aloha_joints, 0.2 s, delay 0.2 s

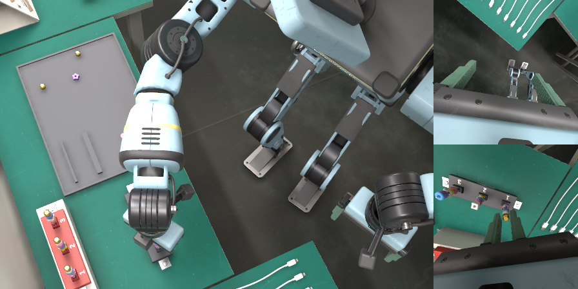R joints 132 -3 -114 41 -64 82 33, 655 -31 900, 1 0 -100, -11 99 0, 18. L joints 7 133 40 114 128 -81 45, 426 284 1056, 0 0 -100, 0 -100 0, 110. Torso joints 351. Base. Camera 833 216 2099, -32 -22 -92, -64 76 4
[0.121, 2.314, 0.696, 1.997, 2.237, -1.421, 0.786, 1.00, 2.305, -0.053, -1.998, 0.711, -1.111, 1.437, 0.581, 0.16, 0.351, 0.000, 0.000, 0.000]

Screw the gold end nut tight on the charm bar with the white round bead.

[0.121, 2.315, 0.696, 1.997, 2.237, -1.421, 0.786, 1.00, 2.280, -0.040, -1.918, 0.719, -1.197, 1.464, -0.295, 0.16, 0.351, 0.000, 0.000, 0.000]
